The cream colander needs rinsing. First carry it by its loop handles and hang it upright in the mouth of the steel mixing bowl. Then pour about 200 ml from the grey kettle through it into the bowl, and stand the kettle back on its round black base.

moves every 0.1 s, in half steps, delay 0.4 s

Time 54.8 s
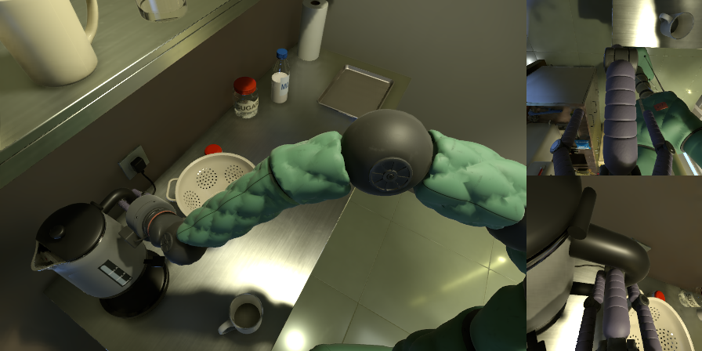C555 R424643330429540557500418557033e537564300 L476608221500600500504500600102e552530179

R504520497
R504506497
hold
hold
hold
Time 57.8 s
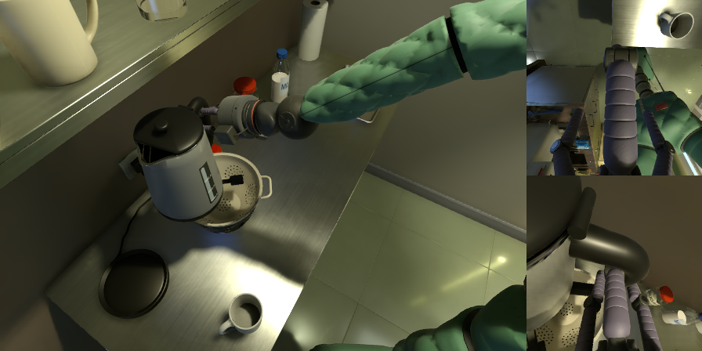C555 R468611366419541541489419558033e583534315 L476608221500600500504500600102e552530179

R603498572496488503500
R609500571496488503500
R613500572496490503500
R615502572494490501500
R615500572494490503500
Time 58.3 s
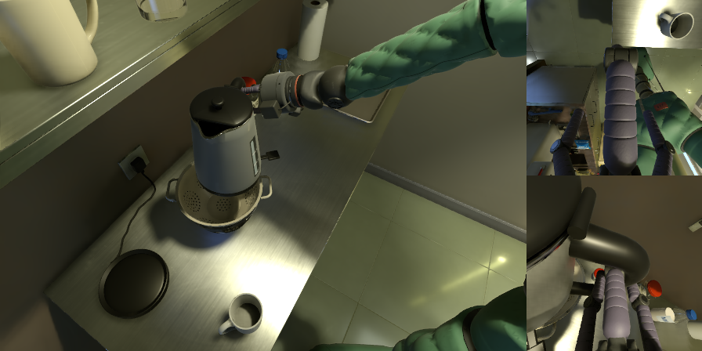C555 R487612382415541534483419556033e593532319 L476608221500600500504500600102e552531179

R613502572496488503500
R609510571496490503500
R605522570496492503500
R598540567496494503500
R590558564496494503500
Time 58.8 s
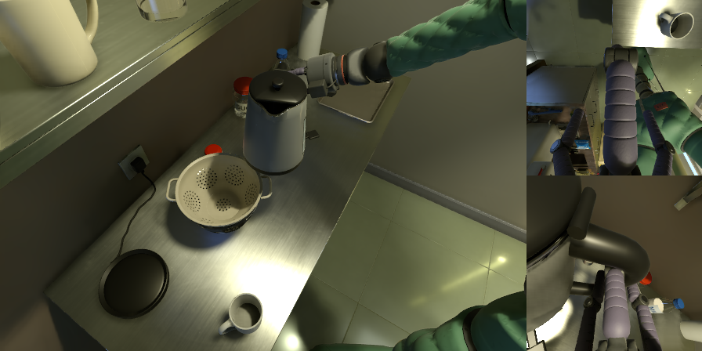C555 R511613399412541525477419554033e600532325 L476608221500600500504500600102e552531179

R578578556
R564592547494498501500
R547604532
R532612520
R518618507
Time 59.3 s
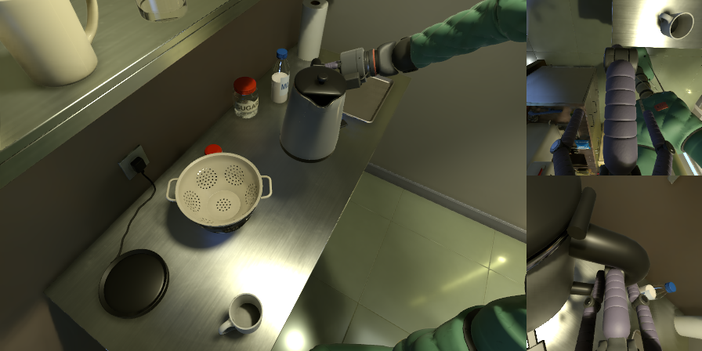C555 R533622414411541519474418551033e605540336 L476608221500600500504500600102e552531179

R510622500
R503618495492500501500
R501608494
R501592494
R503574493
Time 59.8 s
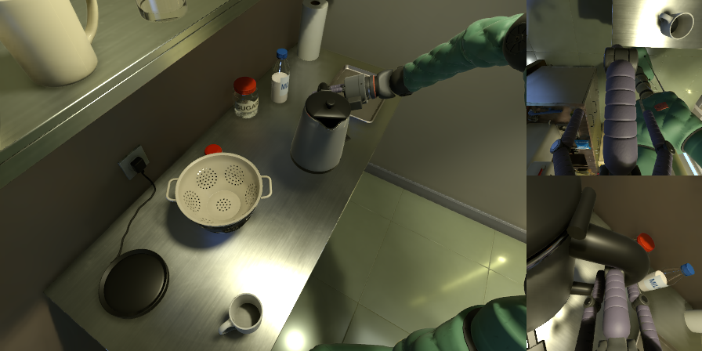C555 R541647421410540519473418550033e606557349 L476608221500600500504500600102e552531179

R503554493
R503540493
R503526493
R503514495
R503506495
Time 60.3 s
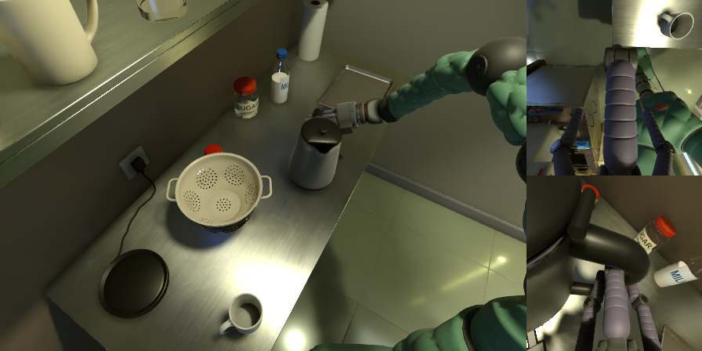C555 R541669421410540518474418551033e605574357 L476608221500600500504500600102e552531179

R504502497
hold
R503500495
hold
hold
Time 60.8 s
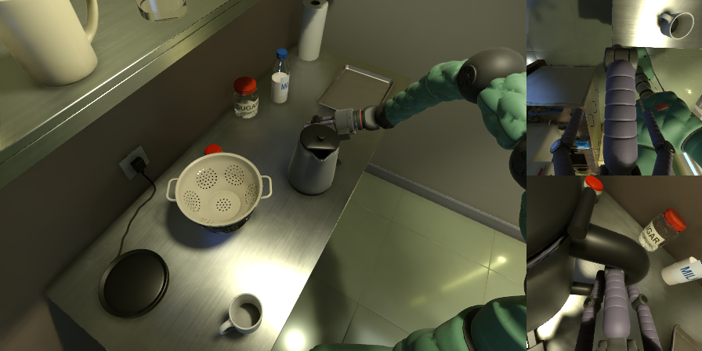C555 R541676421410541518473419552033e605580359 L476608221500600500504500600102e552531179

R503506493502500500517
R503512493
R503516493
R505518493
R509518492
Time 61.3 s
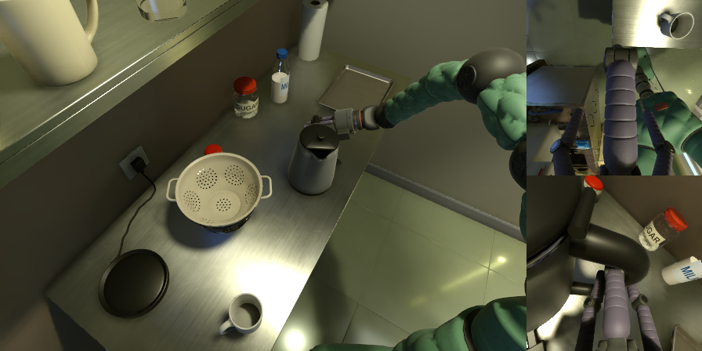C555 R541676421411541518473419552033e605580359 L476608221500600500504500600102e552531179

R512496498
R521486494
R531478490
R542472488
R553466488
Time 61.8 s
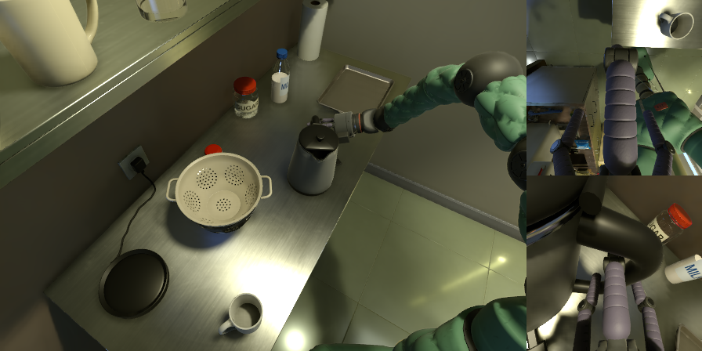C555 R541679421411542518473419552050e605582359 L476608221500600500504500600102e552531179

R561452486
R564442486
R562432484
R559430487
R549432489
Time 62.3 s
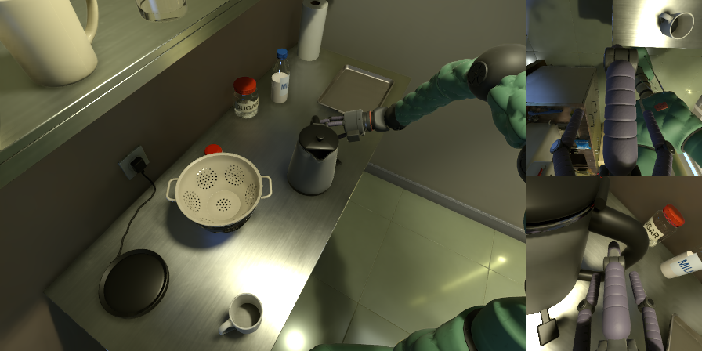C555 R549675419411541518473419552050e608578358 L476608221500600500504500600102e552531179

R539440491
R527454493
R517466495
R509480496
hold
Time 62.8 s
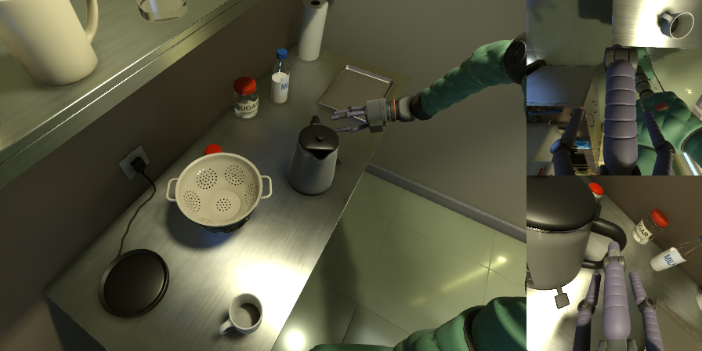C555 R561661416411541518473419552050e615566353 L476608221500600500504500600102e552531179

hold
hold
hold
hold
R502498498
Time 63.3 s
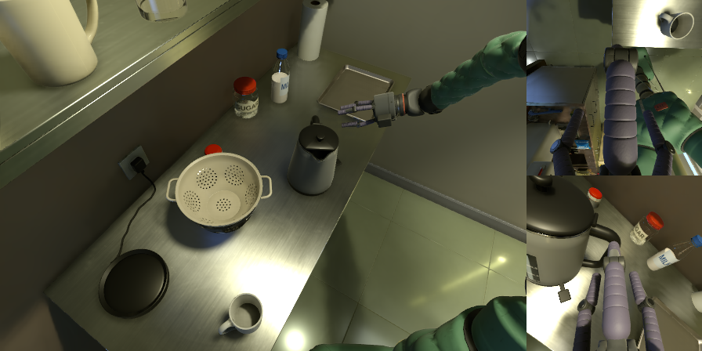C555 R564656416411541518473419552050e616561351 L476608221500600500504500600102e552531179

hold
hold
hold
R502484500498502500474
R502468500496504499500
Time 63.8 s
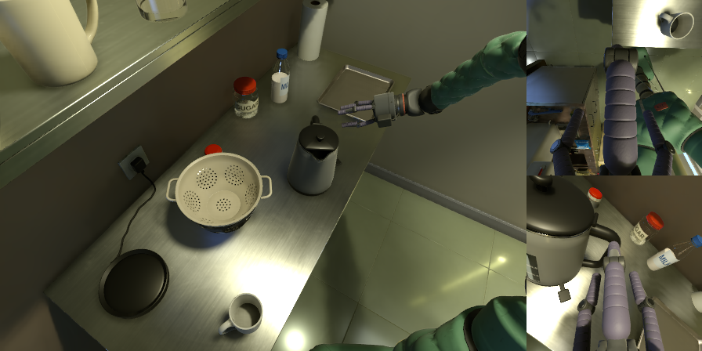C555 R564656416411541518473419552050e616561351 L476608221500600500504500600102e552531179

R502440500489508496500
R503414495481512495500
R503388495475516495500
R503372495470520493500
R501364494470520493500
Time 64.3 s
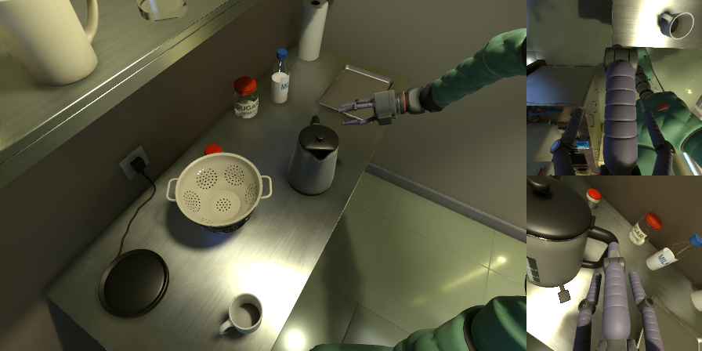C555 R564653416411542519473420553043e616560350 L476608221500600500504500600102e552531179

R496364491468520492500
R487374476466522492500
R476388462464524493500
R460412438464524493500
R444434421464522493500
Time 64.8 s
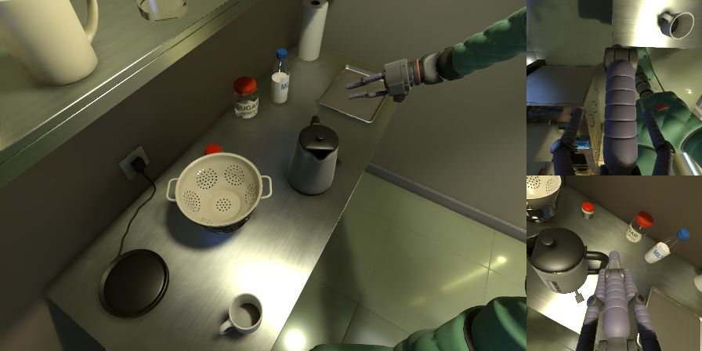C555 R564629415416550521478433571024e615542338 L476608221500600500504500600102e552531179

R431458405466522492500
R423476396466522492500
R420488391468522494500
R420494389468520494500
R420496389468520494500
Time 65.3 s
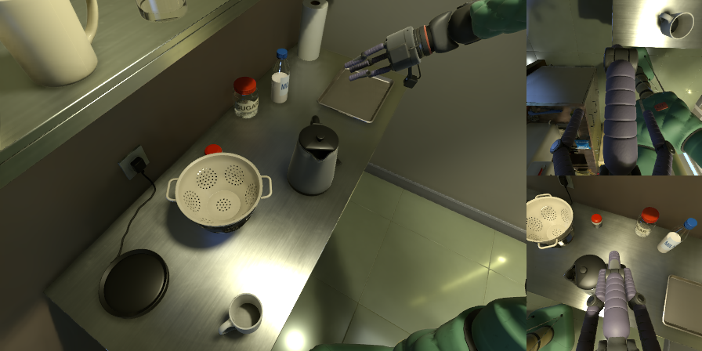C555 R557610406422560521488454588024e612526320 L476608221500600500504500600102e552531179

R420498389468520494500
R422504389468520494500
R425514392466520494500
R431532403466522492500
R442552417464524493500
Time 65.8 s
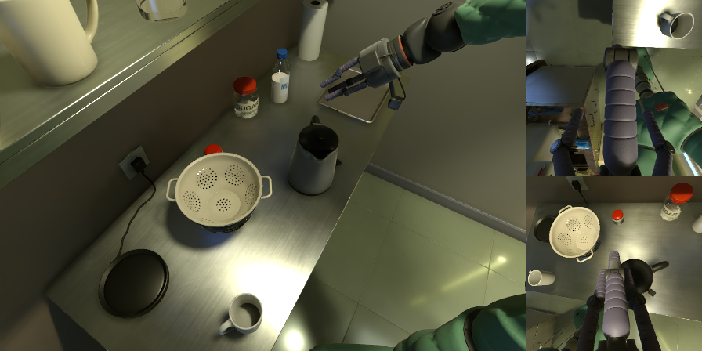C555 R538607381430569517503479598024e613518305 L476608221500600500504500600102e552531179

R456580437464524493500
R471602457464524493500
R485620472464522493500
R491626483468520494500
R490624492473518495500
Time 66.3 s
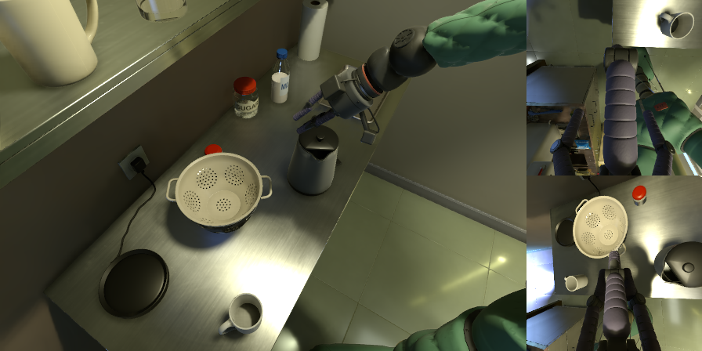C555 R523613362436576511517501598024e613518303 L476608221500600500504500600102e552531179

R483618495479514496500
R477602494
R473584495494504499500
R477558496
R483536497500502500500
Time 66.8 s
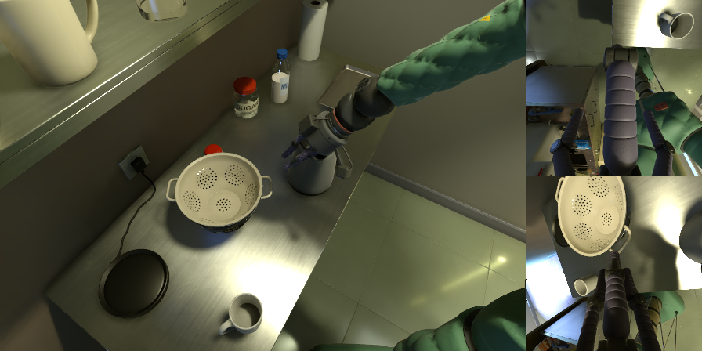C555 R517641356441581500535525590024e601526317 L476608221500600500504500600102e552531179

R491516498
hold
hold
hold
R498502498
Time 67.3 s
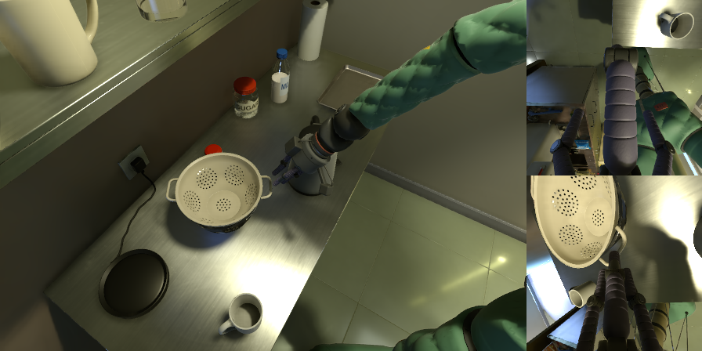C555 R512657356442582498538529588024e590536326 L476608221500600500504500600102e552531179

R491508498
R483520497
R477528498500498500500
R475534497
R475534499
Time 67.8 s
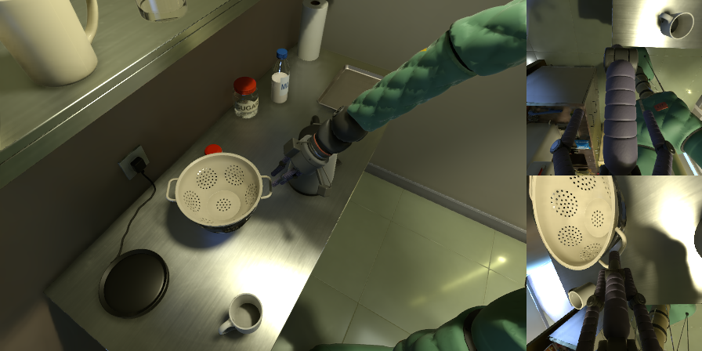C555 R511658356442582498538529588024e589537327 L476608221500600500504500600102e552531179

R477532496
R479528498
R485522497
R489514498
hold
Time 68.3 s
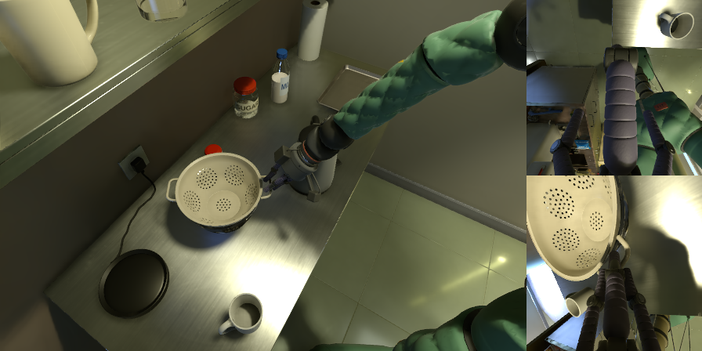C555 R506665356442582497537529588024e584543330 L476608221500600500504500600102e552531179

R497502496
hold
hold
hold
R500498498500500500490
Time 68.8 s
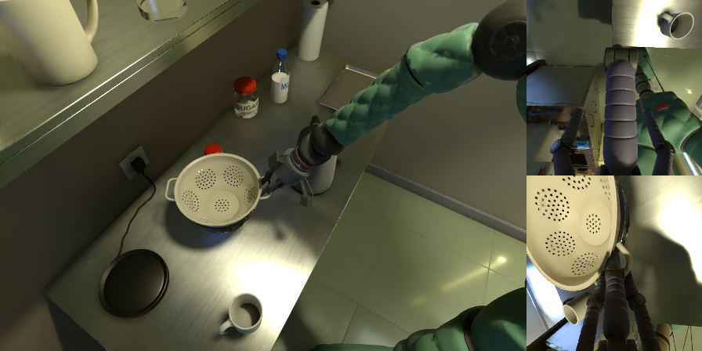C555 R503670356442582498537529588024e581547332 L476608221500600500504500600102e552531179

R499500496500500500490
R497502496500500500476
R497502496
hold
R500496498
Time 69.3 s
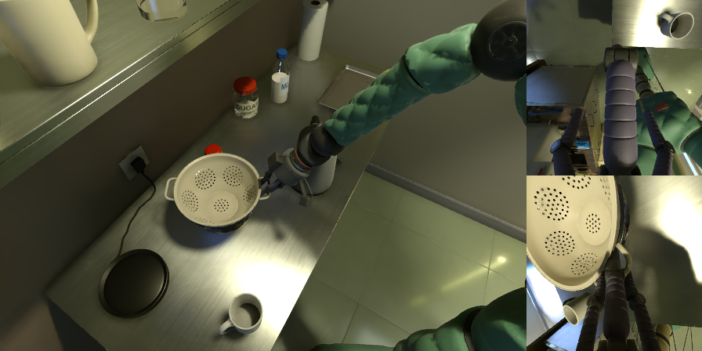C555 R502670356442582498537529588024e580547332 L476608221500600500504500600102e552531179

R502488498
R502476498
R502454498
R502434500
R502414500
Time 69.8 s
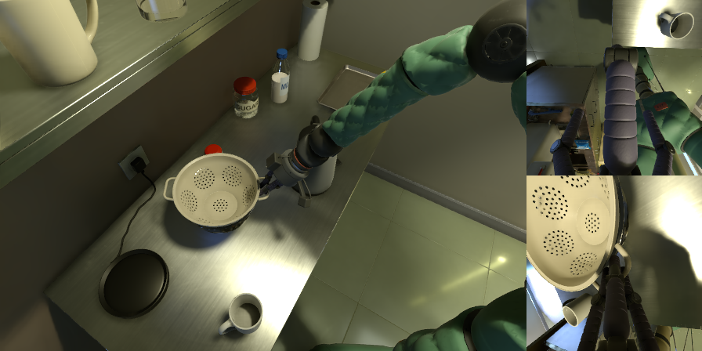C555 R502671355443582497537529588012e580548332 L476608221500600500504500600102e552531179

R504400501
R508392509500502502500
R508388521
R512390542501504506500
R518392562501506506500
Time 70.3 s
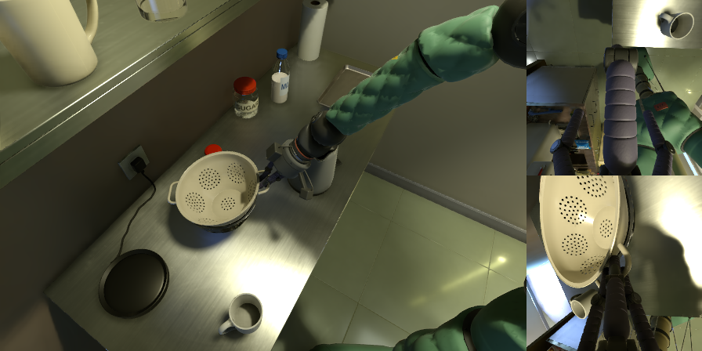C555 R502660355444582498538529588012e582541330 L476608221500600500504500600102e552531179

R525394581501510506500
R532400592501512506500
R541410598501512506500
R548418603501512506500
R557434605503512506500
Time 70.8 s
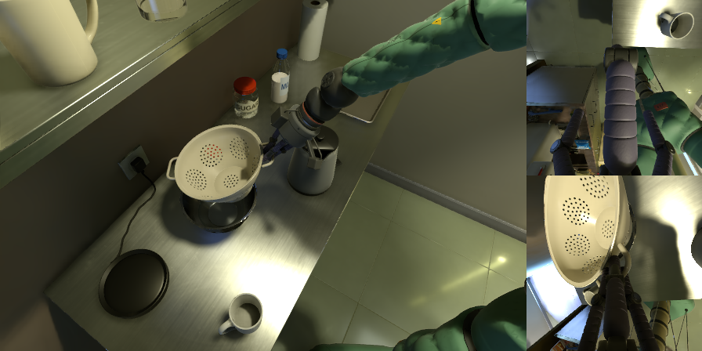C555 R504638363444583499540529587012e591531323 L476608221500600500504500600102e552531179

R565450608503512506500
R573466608503512506500
R580478609501510504500
R586486608503510504500
R589490605503512504500
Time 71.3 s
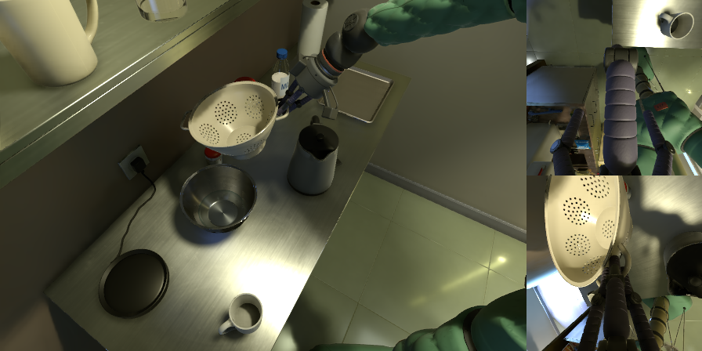C555 R514621386443582503547529584012e597529323 L476608221500600500504500600102e552531179

R593492603503512506500
R598494597501512504500
R601494595501512504500
R603494592503512504500
R606496588503514506500
